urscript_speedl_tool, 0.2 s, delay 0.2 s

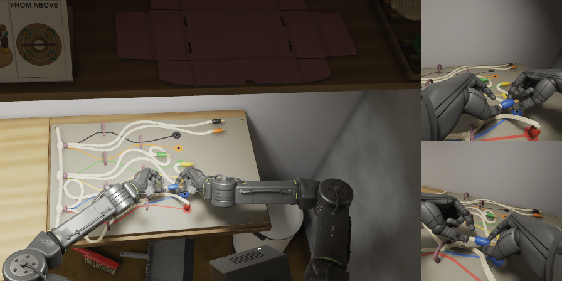R 90 1333 734, -55 83 -5, -9 0 100, 4, tips 13 28 104, 13 52 106, 6 37 56, -9 34 50, -18 34 45. L 40 1322 728, 71 69 11, 16 0 -99, 6, tips 13 -26 105, 13 -53 105, 5 -36 62, -8 -34 56, -18 -33 50. Base. Camera 1385, 12 82 56, 99 -14 0

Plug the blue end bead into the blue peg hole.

speedl(in_tool([0.000, 0.000, 0.000, 0.00, 0.00, 0.00]), a=5) # right
rq_move(255) # right
set_thumb([0.000, 0.000, 0.000]) # right
set_index([0.000, 0.000, 0.000]) # right
set_middle([0.000, 0.000, 0.000]) # right
set_ring([0.000, 0.000, 0.000]) # right
set_little([0.000, 0.000, 0.000]) # right
speedl(in_tool([-0.002, 0.001, 0.016, 0.00, 0.00, 0.00]), a=5) # left
rq_move(234) # left
set_thumb([0.000, 0.000, 0.000]) # left
set_index([0.000, 0.000, 0.000]) # left
set_middle([0.000, 0.000, 0.000]) # left
set_ring([0.000, 0.000, 0.000]) # left
set_little([0.000, 0.000, 0.000]) # left
set_base([0.000, 0.000, 0.00])
